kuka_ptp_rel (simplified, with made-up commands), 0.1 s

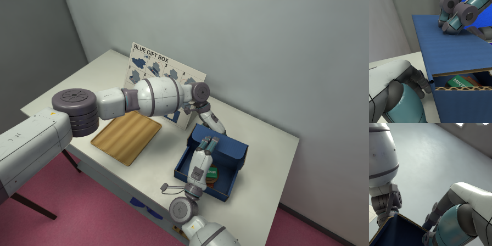R joints 47 33 -75 108 -73 -68 104, 684 5 216, 97 9 -24, 24 2 97, 1, tips 22 46 153, 32 67 155, 5 69 155. L joints 79 22 -83 53 116 -69 -53, 752 29 74, -33 -4 -94, -17 98 2, 80, tips 21 -7 153, 30 -108 154, 6 -108 155. Torso joints 552. Camera 264 -98 883, 53 28 -80, 54 -84 7

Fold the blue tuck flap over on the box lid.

R: PTP_REL {A1 -0.47, A2 0.47, A3 -0.89, A4 0.95, A5 -0.71, A6 -1.09, A7 -0.07}
R: GRIP(0.0)
L: PTP_REL {A1 -0.08, A2 -0.12, A3 0.01, A4 -0.27, A5 0.05, A6 -0.07, A7 -0.15}
L: GRIP(80.2)
